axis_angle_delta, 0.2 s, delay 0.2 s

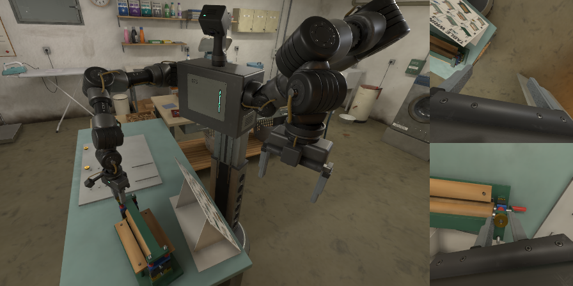R 548 -103 1007, 0 0 -100, 10 -99 0, 31. L 427 485 1356, 0 0 -100, 0 100 0, 110. Base. Camera 814 564 1668, -69 -51 -52, -61 79 5

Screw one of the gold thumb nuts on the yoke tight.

right position: 0.0 0.0 0.1; rotation: 0.01 0.00 1.00 58.1
left position: 0.0 0.0 0.0
base: 0.0 0.0 0.0
